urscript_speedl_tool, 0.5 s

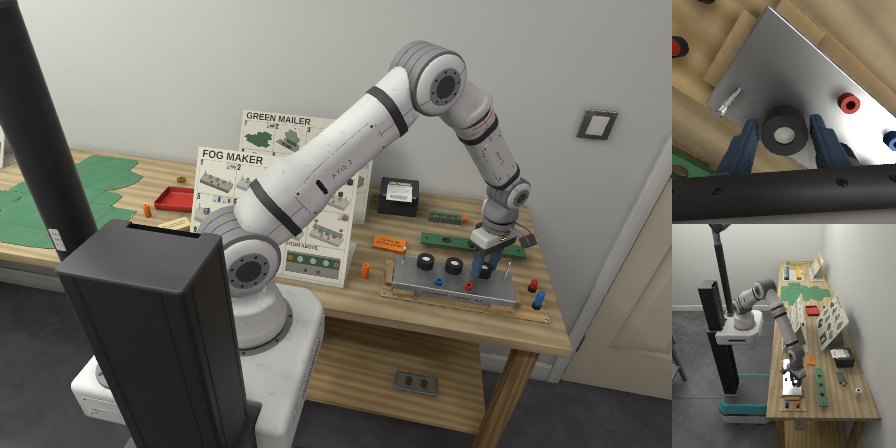R 384 673 792, 0 100 0, -86 0 -52, 49. Base. Camera 734, 2 57 82, 100 -3 0

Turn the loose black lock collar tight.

speedl(in_tool([-0.001, 0.000, -0.001, 0.00, 0.01, -1.97]), a=5)
rq_move(142)
set_base([0.000, 0.000, 0.000])
